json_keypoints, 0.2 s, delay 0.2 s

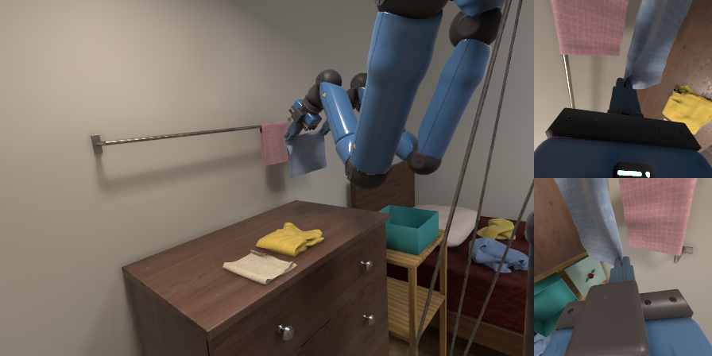R 567 -229 507, 74 0 -67, 67 0 74, 2. L 568 -28 509, 74 0 -67, -67 0 -74, 2. Base. Camera -106 758 558, 70 -69 -18, -71 -70 -10
{"right": {"points": [478.0, -229.4, 587.4, 559.6, -229.2, 498.8, 574.4, -229.3, 515.2]}, "left": {"points": [478.7, -28.3, 589.0, 560.6, -28.0, 500.6, 575.4, -27.9, 517.0]}, "base": [0.0, 0.0, 0.000]}

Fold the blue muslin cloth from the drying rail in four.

{"right": {"points": [478.1, -227.3, 587.8, 560.4, -227.3, 499.9, 573.8, -227.3, 514.8]}, "left": {"points": [478.8, -26.2, 589.0, 561.4, -26.0, 501.4, 574.8, -25.9, 516.2]}, "base": [2.6, -43.2, 0.000]}
